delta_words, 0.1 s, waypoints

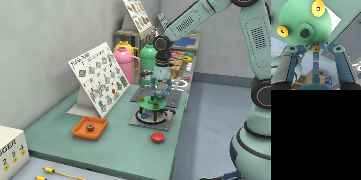R 121 465 973, -1 100 1, 24 -1 97, 20, tips 0 -18 146, 16 9 146, -16 9 146. Base. Camera 568, 1 41 91, 100 -1 0

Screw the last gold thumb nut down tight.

R right 1 up 1 cw 42 close 15t500510496i486495493m512490493 B500500500
